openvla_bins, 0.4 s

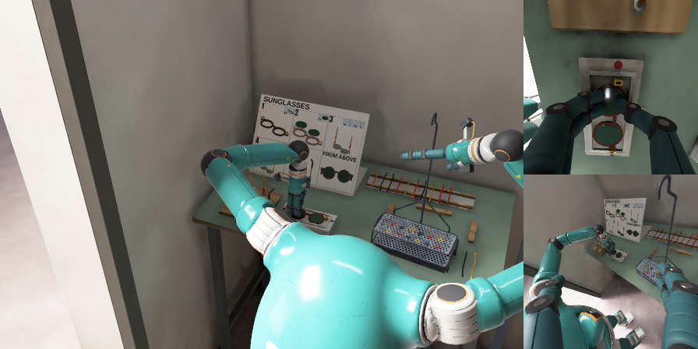R 416 -37 1449, -47 10 88, 88 9 46, 126, tips 0 -75 146, 12 74 147, -12 74 147. L 123 118 2004, 3 82 57, 42 -53 74, 14, tips 0 15 144, 12 -16 146, -12 -15 146. Base. Camera 1312, -3 -81 -58

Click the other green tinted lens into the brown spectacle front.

128 128 128 128 128 128 255 128 128 128 128 128 128 128 128 128 121 95 112 139 118 121 45 128 130 128 128 127 129 128 127 129 128 128 128
